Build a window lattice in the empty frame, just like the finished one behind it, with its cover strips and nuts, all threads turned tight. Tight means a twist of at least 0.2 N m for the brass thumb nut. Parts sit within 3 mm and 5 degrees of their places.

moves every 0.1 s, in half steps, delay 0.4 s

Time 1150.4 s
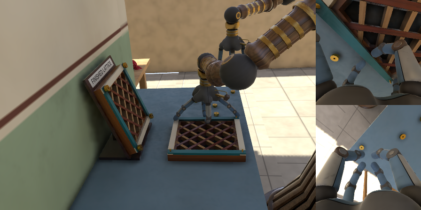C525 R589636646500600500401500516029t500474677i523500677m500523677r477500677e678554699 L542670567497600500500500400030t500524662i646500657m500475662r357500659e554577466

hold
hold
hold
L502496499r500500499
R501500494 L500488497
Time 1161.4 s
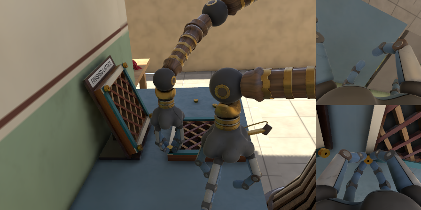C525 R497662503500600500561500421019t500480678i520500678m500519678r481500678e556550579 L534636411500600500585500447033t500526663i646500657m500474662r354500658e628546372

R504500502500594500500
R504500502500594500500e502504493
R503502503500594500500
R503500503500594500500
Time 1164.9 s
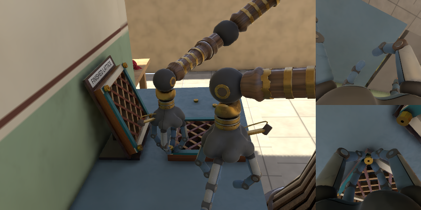C525 R497663503500600500532500595030t500475678i525500678m500525678r475499678e568572578 L534636411500600500585500447033t500526663i646500657m500474662r354500658e628546372

Ri501500500
R503494503
R503490503
R505486506
R511476514
R522472534
R539480561500496500500e512530581
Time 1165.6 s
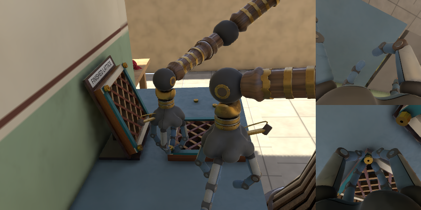C525 R497662503500600500532500595034t500473679i526500679m500527679r474500678e568572578 L534636411500600500585500447033t500526663i646500657m500474662r354500658e628546372

R553492581499488498500e524540599
R556498588499480498500e532540600
R556502588500472497500e534536593
R553502581502468499500e533528582
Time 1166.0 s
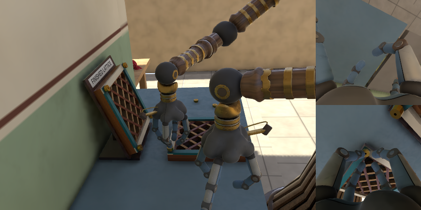C525 R502657510499600500531500595034t500473679i527500679m500526679r474500678e569577591 L534636411500600501585500447033t500526663i646500657m500474662r354500658e628546372

R549502576502466499500e532520574
R548500575502464496500e530514571
R548502572502464496500e530510568
R545502571500464497500e531508567
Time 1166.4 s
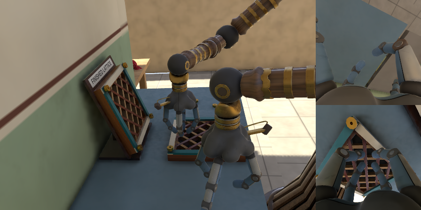C525 R514657529499600499512501599034t500473679i527500679m500526679r474500678e577585613 L534636411500600501585500447033t500526663i646500657m500474662r354500658e628546372

R545500571502464499500e534504568
R546500573502464499500e534500568
R546500573500464497500e534496568
R546500573502464496500e534492568
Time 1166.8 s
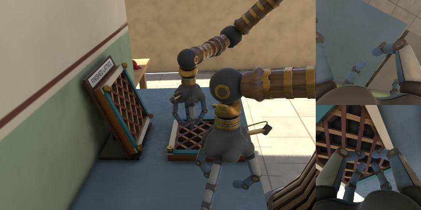C525 R523657544499600499485501599034t500473679i527500679m500526679r474500678e585588629 L534636411500600501585500447033t500526663i646500657m500474662r354500658e628546372

R545502571503464497500e535488565
R545502571502464499500e536482566
R546500573500464497500e537478568
R546500573500464497500e537476568
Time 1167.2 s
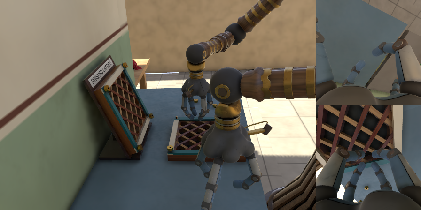C525 R533657560499600500458500591034t500473679i527500679m500526679r474500678e594588645 L534636411500600501585500447033t500526663i646500657m500474662r354500658e628546372

R544500573500464497500e536472566
R545500571500464497500e537466565 L501498502
R545500571500464497500e539462564
R544500573502464499500e540460562
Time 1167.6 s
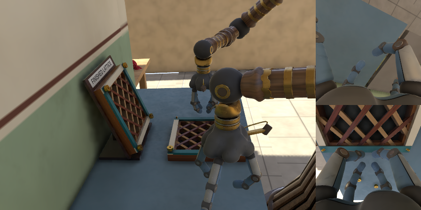C525 R543657575499600500435499576034t500473679i527500679m500526679r474500678e604584661 L534636411500600501585500447033t500526663i646500657m500474662r354500658e628546372

R545500571502464499500e541458560
R545500571499466498500e542452558
R544500570499466498500
R544500570502464499500
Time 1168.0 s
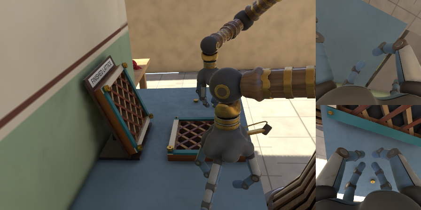C525 R553657591499600500416499555034t500473679i527500679m500526679r474500678e613576675 L534636411500600500585500447033t500526663i646500657m500474662r354500658e628546372

R545500571502464499500
R545500571499466498500
R546500569499466498500
R544500570502466499500e540438540
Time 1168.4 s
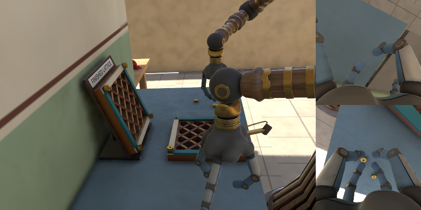C525 R562657606499600500405499530034t500473679i527500679m500526679r474500678e624565688 L534636411500600500585500447033t500526663i646500657m500474662r354500658e628546372

R544498570502466499500e539432538
R544498570499464498500
R545500571499466498500
R548500575500466500500
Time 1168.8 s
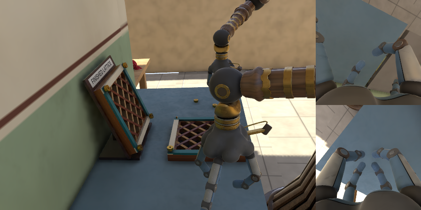C525 R572657622499600500400499503034t500473679i527500679m500526679r474500678e635553698 L534636412500600500585500447033t500526663i646500657m500474662r354500658e628546372

R552502579500468500500
R552510584500474500500e551438518
R549522576500482500500
R537538558502488499500
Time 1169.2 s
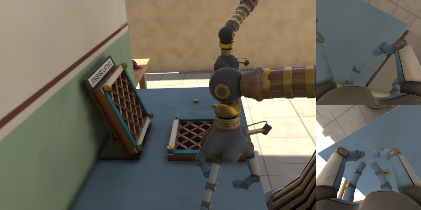C525 R582657638500600500403500476034t500473679i527500679m500526679r474500678e646538705 L534636412500600500585500447033t500526663i646500657m500474662r354500658e628546372

R523546535
R511540514
R504526505500500500500
hold
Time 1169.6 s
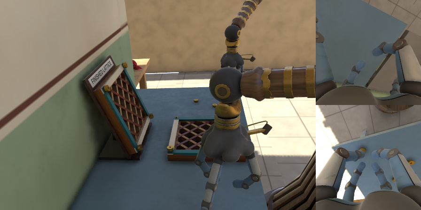C525 R592662654500600500408500461034t500473679i527500679m500526679r474500678e656530707 L534636412500600500585500447033t500526663i646500657m500474662r354500658e628546372

R503502500
hold
R502500499
hold
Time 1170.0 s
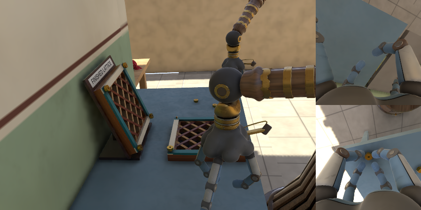C525 R593668656500600500408500461034t500473679i527500679m500526679r474500678e657533707 L534636412500600500585500447033t500526663i646500657m500474662r354500658e628546372

hold
R502498499
hold
R502500499
R502500499
hold
R503500500t500502500i498500500m500497500r501500500
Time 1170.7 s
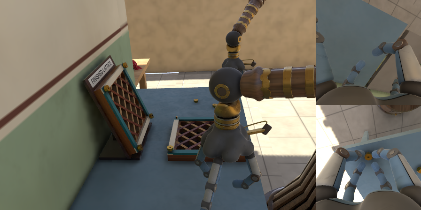C525 R593668656500600500408500461034t500473679i527500679m500526679r474500678e657533707 L534636412500600500585500447033t500526663i646500657m500474662r354500658e628546372

R503512500t500505500i496500500m500495500r504500500
R503524497i496500500m500494500
R502522499t500505500i495500500m500494500r504500500
R501514502t500505500i495500500m500494499r504500500
Rt500501500i495500500m500494499r504500500
Rt500499499i495500500m500499499r502500500
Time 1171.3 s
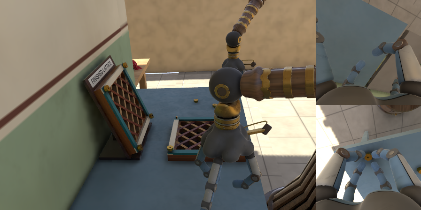C525 R593670655500600500408500461027t500477679i524500679m500523679r476500679e656536706 L534636412500600500585500447033t500526663i646500657m500474662r354500658e628546372

R502498499t500505497i495500497m500493496r506500497
R503496500t500511495i489500493m500486493r512500493
R503488500t500514493i483500489m500481489r518500489
R502478499r517500491
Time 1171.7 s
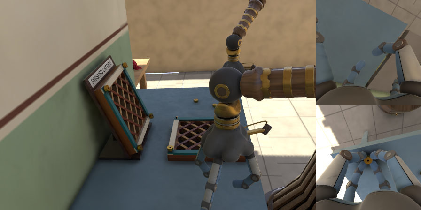C525 R593673655500600500408500461021t500479679i520500679m500520680r479500679e656537706 L534636412500600500585500447033t500526663i646500657m500474662r354500658e628546372

R502464499i484499491r516500491
R500452497t500512494m501482490
R499436480500492500500
R494428458500484500500e475452507
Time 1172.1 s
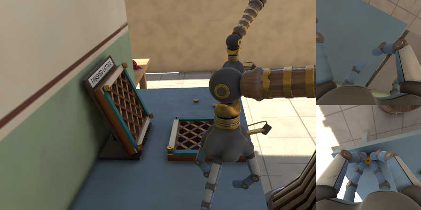C525 R593671655500600500408500461018t500481678i519501678m500519679r481500678e657535706 L534636412500600500585500447033t500526663i646500657m500474662r354500658e628546372

R490444434500472500500e444466501
R487466415500460500500
R488484409499448498500
R488494412499442498500
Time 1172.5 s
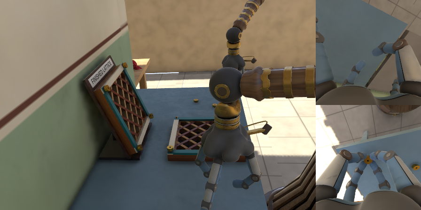C525 R593659652500600500410500457018t500480679i519500678m500518679r480500678e655526708 L534636412500600500585500447033t500526663i646500657m500474662r354500658e628546372

R489500416500440500500
R488500419500440500500
R488500419500440500500
R488500419497440500500
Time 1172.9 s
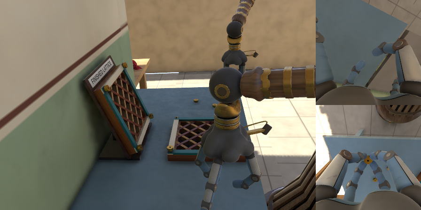C525 R590653634500600500429500429018t500480679i519500678m500518679r480500678e636525705 L534636412500600500585500447033t500526663i646500657m500474662r354500658e628546372

R490500421497440500500e393498445
R490498421500440500500e390494437
R488498419500440500500e395496431
R488498419498440501500e401496423
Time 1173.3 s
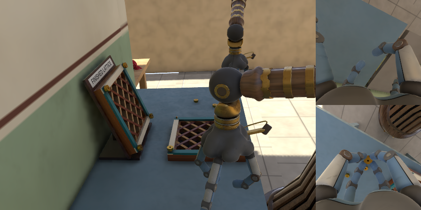C525 R587653616500600500469500405018t500480679i519500678m500518679r480500678e613527697 L534636412500600500585500447033t500526663i646500657m500474662r354500658e628546372

R490500421498440501500e407494421
R490498421500440500500e412492417
R487498420499440498500e418492409
R487500420499440498500e422486404
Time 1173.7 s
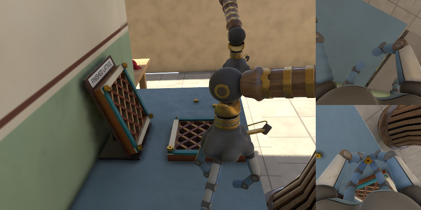C525 R583653598500600500515500401018t500480679i519500678m500518679r480500678e589525682 L534636411500600500585500447033t500526663i646500657m500474662r354500658e628546372

R488500422498440501500e428480402
R488498422498440501500e438482401
R490498421498440501500r516501491e445482400
R490498421498440501500e451480398
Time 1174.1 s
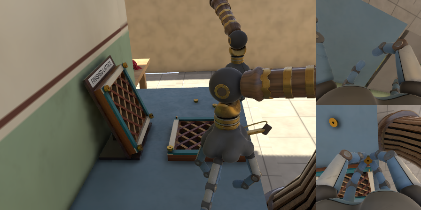C525 R580653579501600500558500419018t500480679i519500678m500518679r480500678e570523662 L534636411500600500585500447033t500526663i646500657m500474662r354500658e628546372

R488498422500440500500e459484399
R488498422500440500500e474508423
R490498421497440500500e481514433
R491500422497440500500
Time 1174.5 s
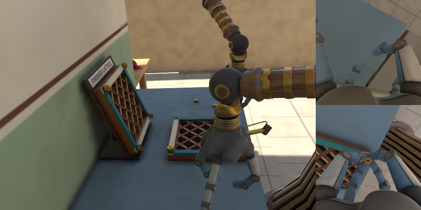C525 R577653561500600500589500454018t500480679i519500678m500518679r480500678e556519639 L534636411500600500585500447033t500526663i646500657m500474662r354500658e628546372

R488498422498440501500
R487498420500440500500
R488498419500440500500
R488498422498440501500
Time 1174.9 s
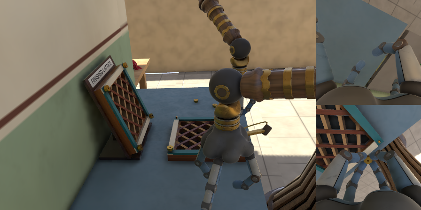C525 R574653543500600500600500500018t500480679i519500678m500518679r480500678e551519621 L534636411500600500585500447033t500526663i646500657m500474662r354500658e628546372

R488498419498440501500e500516436
R487500415498442501500e502524436
R487502410498452501500
R486502406498462501500
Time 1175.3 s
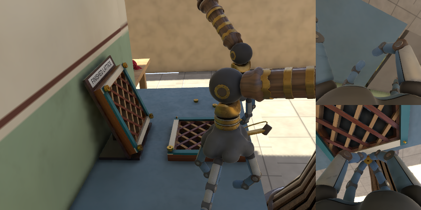C525 R571653525501600501589499545018t500480679i519500678m500518679r480500678e548516600 L534636411500600500585500447033t500526663i646500657m500474662r354500658e628546372

R490510418498474501500
R492522437498486501500e512528442
R495526463i485498492m501483491e510524458
R499524486e506520479
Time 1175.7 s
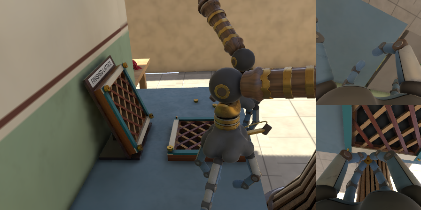C525 R568653505500600500564500576018t500480679i519500678m500518679r480500678e549521584 L534636411500600500585500447033t500526663i646500657m500474662r354500658e628546372

R502516499
R501504502
hold
hold
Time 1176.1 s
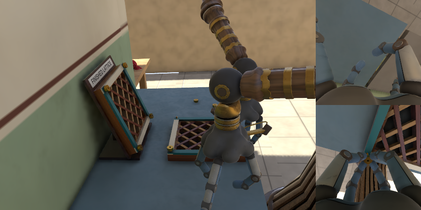C525 R566658493500600501557499582018t500480679i519500678m500518679r481500678e551526575 L534636411500600500585500447033t500526663i646500657m500474662r354500658e628546372

hold
hold
R503498503
R504498505
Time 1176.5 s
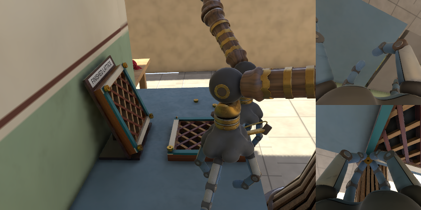C525 R566659493500600500557500582018t500480679i519500678m500518679r481500678e551526575 L534636411500600500585500447033t500526663i646500657m500474662r354500658e628546372

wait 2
Rt500513493i484500491m499483491
hold
R501504502t500512494i485499492m500484491
R504508502
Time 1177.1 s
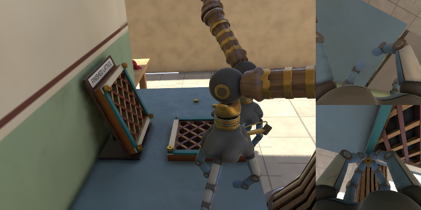C525 R566659493500600500557500582018t500480679i519500678m500518679r481500678e551526575 L534636411500600500585500447033t500526663i646500657m500474662r354500658e628546372

R504510502t500511495i486499493m500484492r515500492
R504510502m500485492r514500492
R503510503
R501506502500502500500
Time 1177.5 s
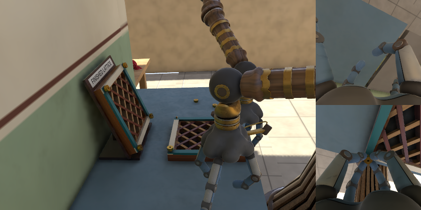C525 R566660493500600500557500582018t500481679i519500678m500519679r481500678e551527575 L534636411500600500585500447033t500526663i646500657m500474662r354500658e628546372

R503502503500516500500
R504502502500534500500
R504502502500560500500e503542526
R503502503500582500500
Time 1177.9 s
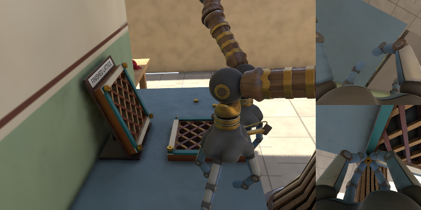C525 R566662493500600500557500582019t500481679i519500679m500519679r481500678e551529575 L534636411500600500585500447033t500526663i646500657m500474662r354500658e628546372

R503502503500592500500
R503502503500594500500
R503502503500596500500e504526515
R503502503500598500500
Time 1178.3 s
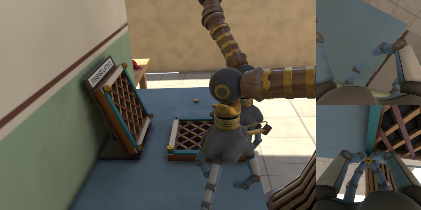C525 R566662493500600500582500558019t500481679i519500679m500519679r481500678e552535579 L534636411500600500585500447033t500526663i646500657m500474662r354500658e628546372

R503502503500600500500
R503502503500600500500e509534514
R503502503500600500500
R503502503500598500500
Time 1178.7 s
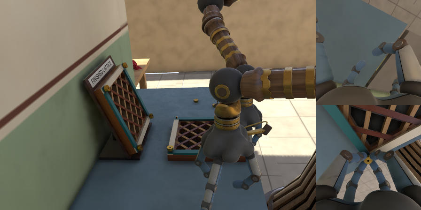C525 R566662493500600500599500490019t500481679i519500679m500519679r480500678e553541583 L534636411500600500585500447033t500526663i646500657m500474662r354500658e628546372

R503502503500598500500e511536514
R503502503501600502500
R503502503501600502500e516540513
R503500503500600500500
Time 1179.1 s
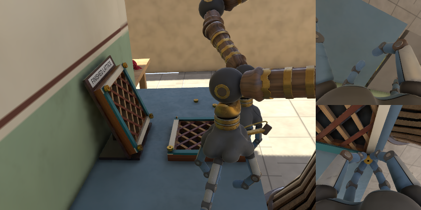C525 R566662493500600500565500424019t500481679i519500679m500519679r480500678e555549588 L534636411500600500585500447033t500526663i646500657m500474662r354500658e628546372

R503502503500600500500e517540515
R503502503500600500500
R503500503500598500500i487499492r513499493e521544514
R503502503500600500500
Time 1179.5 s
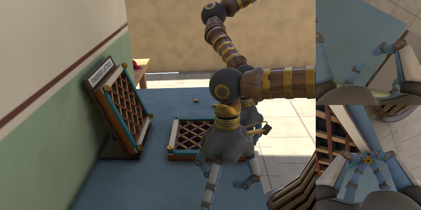C525 R566662493500600500495500400019t500481679i519500679m500519679r480501678e558558591 L534636411500600500585500447033t500526663i646500657m500474662r354500658e628546372

R503502503501604502500e527546511
R503500503501604502500
R503500503501604502500e532548508
R503500503500604503500
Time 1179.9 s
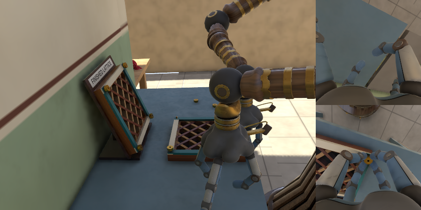C525 R566662493501600500428500431019t500481679i519500678m500519679r481501678e563567594 L534636411500600500585500447033t500526663i646500657m500474662r354500658e628546372

R504500502500604503500e538550505
R504500502500604500500
R503500503500604500500e541548500
R505500503501604502500t500510494i486500493m498485492
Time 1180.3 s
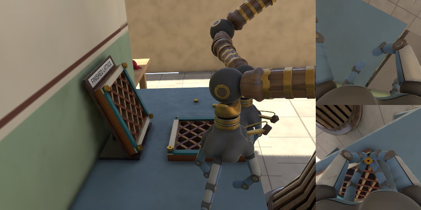C525 R566662493500600500400500503019t500481679i519500678m500519679r481501678e570578596 L534636411500600500585500447033t500526663i646500657m500474662r354500658e628546372

R504500502501598502500e542544494
R504500502500562500500
R504500502500522500500
R505500503501504502500
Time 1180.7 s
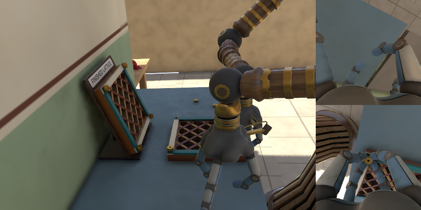C525 R566662493500600500433500574019t500481679i519500678m500519679r481501678e579589596 L534636411500600500585500447033t500526663i646500657m500474662r354500658e628546372

hold
hold
R501498502500500500500
hold
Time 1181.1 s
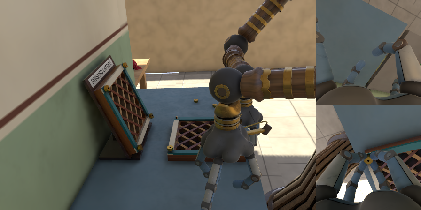C525 R566662493500600500465500594019t500481679i519501678m500519679r481500678e583593596 L534636411500600500585500447033t500526663i646500657m500474662r354500658e628546372

hold
hold
Rt500510495i488500493m499486493r511499494
Rt500504498i494500497m500494497r505500498
